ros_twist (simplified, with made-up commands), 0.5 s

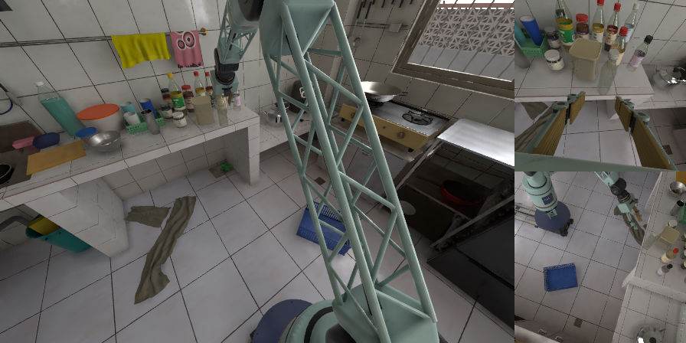R 1098 342 1033, 61 20 -76, 35 -94 3, 77. Base. Head -4 44. Camera 62 204 1450, 72 -5 -69, -7 -100 0

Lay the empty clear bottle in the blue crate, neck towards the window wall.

twist: {linear: {x: 0.092, y: 0.013, z: 0.036}, angular: {x: 0.06, y: -0.01, z: -0.08}}
gripper: {position: 0.077}
cmd_vel: {linear: {x: 0.000, y: 0.000}, angular: {z: 0.000}}
head: {pan: 0.00, tilt: 0.00}
